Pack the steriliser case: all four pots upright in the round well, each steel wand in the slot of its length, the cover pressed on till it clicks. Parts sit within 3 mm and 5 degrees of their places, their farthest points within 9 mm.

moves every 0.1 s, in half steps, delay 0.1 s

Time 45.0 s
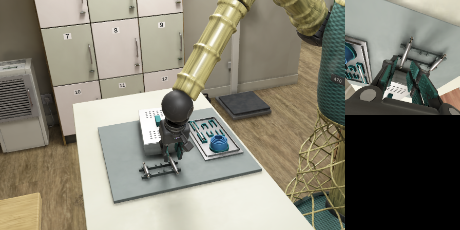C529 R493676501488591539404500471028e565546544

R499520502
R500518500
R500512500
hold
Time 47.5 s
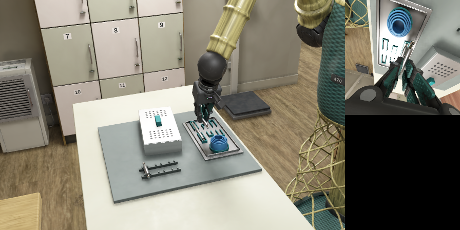C529 R521662540488591539404500471011e585515562

R553540573
R547544567
R533546545
R518542523
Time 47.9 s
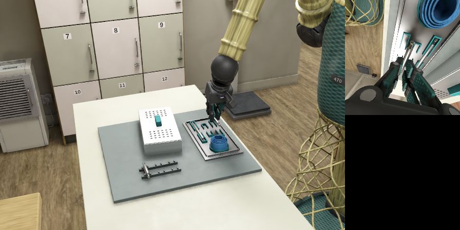C529 R531671555488591539404500471011e588513563

R506526507
R502512501
hold
R500500500
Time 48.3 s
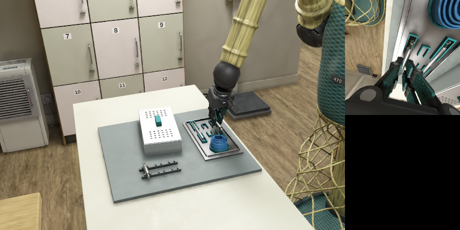C529 R533677557488591540404500472011e586516559

hold
hold
hold
R500508500
R498516499
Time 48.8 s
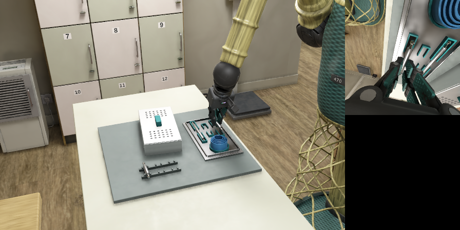C529 R533677557488591540404500472011e586516559

R499520497
R501518498
R502516501
R502512501
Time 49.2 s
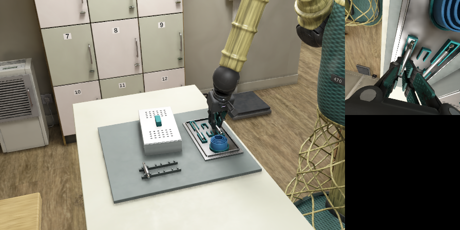C529 R532680557488591540404500472011e585519557

hold
hold
R500500500
hold
R500500500500500500507
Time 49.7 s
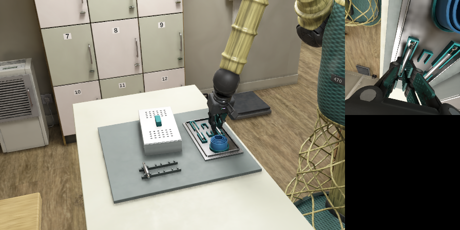C529 R532682557488591540404500471011e584520556

hold
hold
hold
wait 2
R498482499
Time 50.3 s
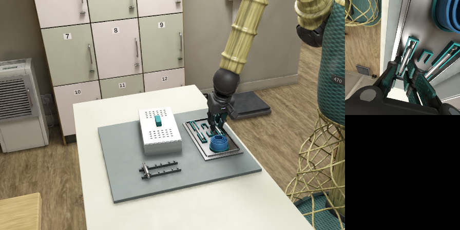C529 R533682557488591540404500471018e584520556

R493464495500500500503
R481448479500500500503
R463442460
R442448442
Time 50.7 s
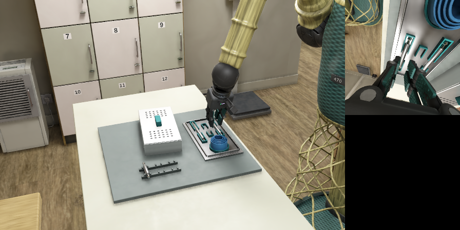C529 R531675555488591539404500471021e586516560

R433462434500500500504
R429472427
R426476424500500500503
R426480424
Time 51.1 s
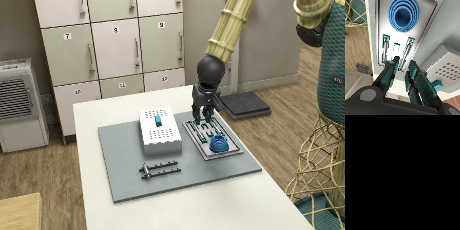C529 R517666541488591539404500472025e581517562

R426486424
R426490426
R426494426499500502505
R426498424
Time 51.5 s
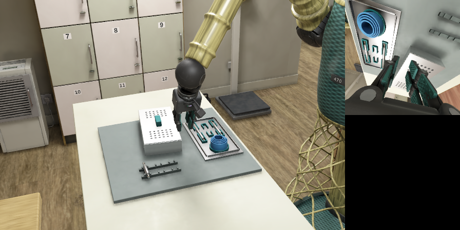C529 R501662524489591540404501472028e573526558

R426504424
R426508424
R426516426
R430528430
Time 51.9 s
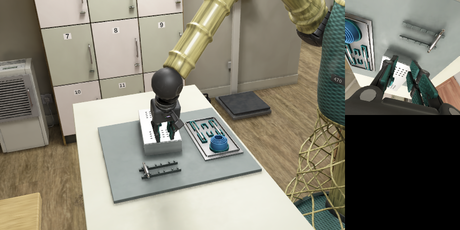C529 R485662508489591540404501472033e563539552

R436540437
R458546457
R481544479
R496528494
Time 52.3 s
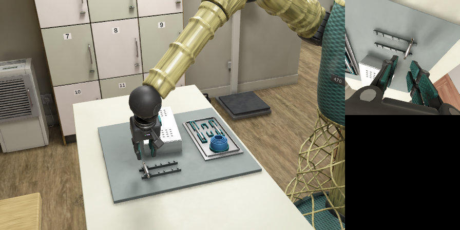C529 R472670495489591540404501472033e554558545

R500512500
R500504500
hold
hold
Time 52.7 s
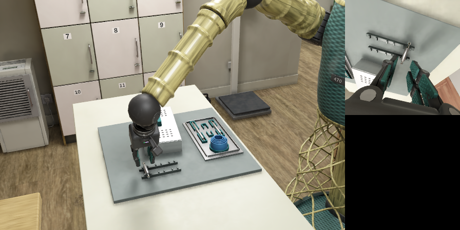C529 R472674494488591539404500471033e553561543

hold
R501510503
R501522503498500499495
R501526503
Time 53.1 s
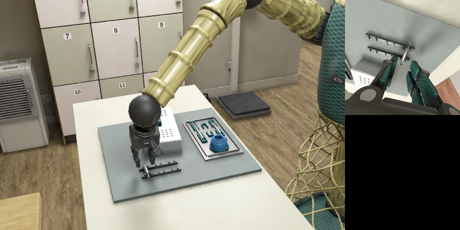C529 R472675494488591539404500471033e553561543

R502524501500500500490
R502522501
R501518498
R500510500
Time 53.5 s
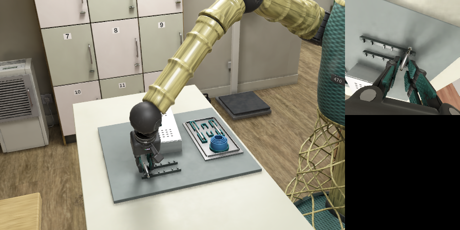C529 R472681494489591539404500471022e552564543

hold
hold
R500498500499500502487
hold
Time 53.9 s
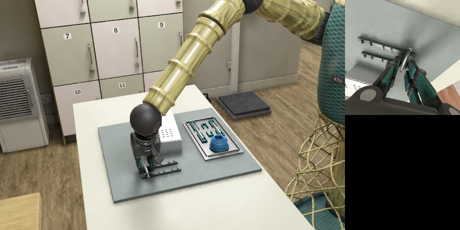C529 R472682494488591539404500471022e552564542

R500500500500500500500
hold
hold
hold
R502480501
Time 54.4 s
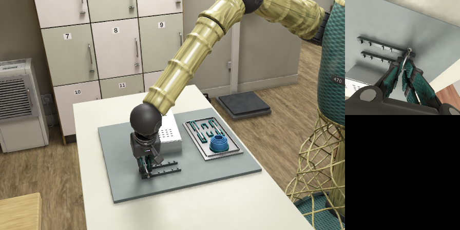C529 R472682494488591539404500471011e552564542

R507458505
R521436522
R539432541
R554440561
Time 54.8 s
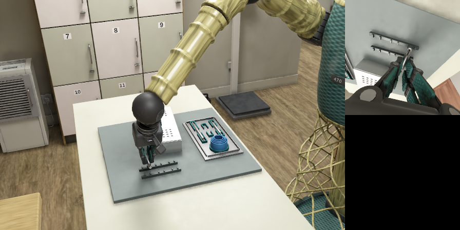C529 R475672498488591539404499471011e555557545

R566456573
R572472580
R574484580
R575492583
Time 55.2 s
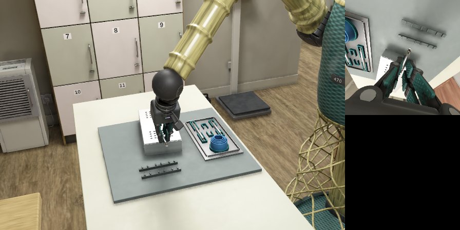C529 R488664514487592538404499471011e564537553

R575498583
R575504583
R575510583
R573516582
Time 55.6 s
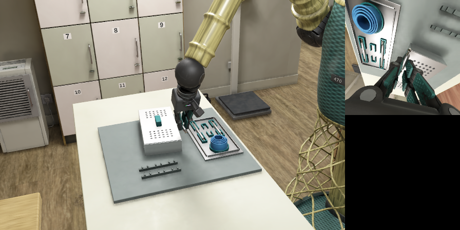C529 R504664531487592538404499471011e574524560

R572522580
R569530576
R563536571
R546540551
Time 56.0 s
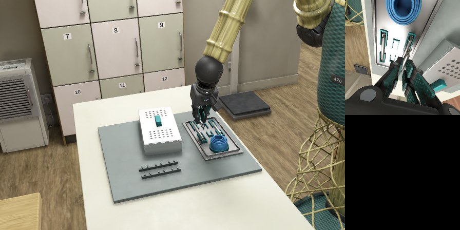C529 R519670549488591538404499471011e581517563

R524538526
R509528508
R503514503
hold
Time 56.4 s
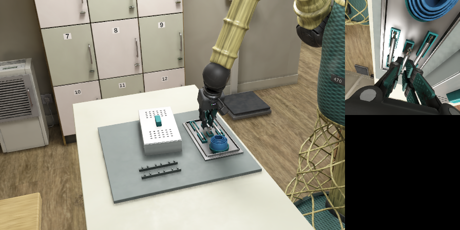C529 R524677554488591539404499471011e581518561

R500500500
hold
hold
hold
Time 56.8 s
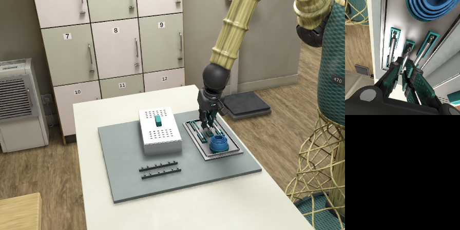C529 R524677554488591539404499472011e581519560

hold
R501506498
R503514499
R503518499
R501518498
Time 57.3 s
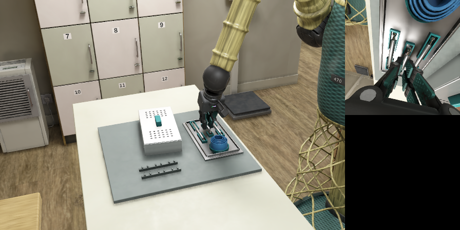C529 R524679554488591539404499472011e580520559

R500514500
R500510500
R502506501
hold
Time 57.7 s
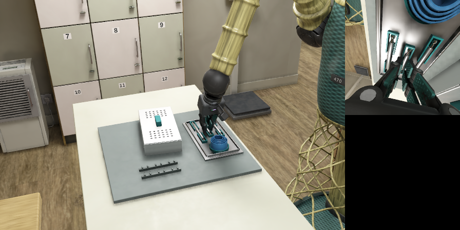C529 R524682554488591539404500472011e579522557

hold
hold
R500500500500500500507
hold
hold
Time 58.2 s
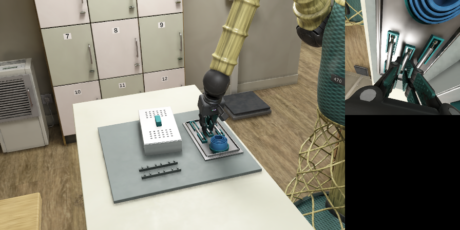C529 R524682554488591539404499472018e579522557

hold
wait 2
R498482499
R492462499498500499509
R467444496488502497500
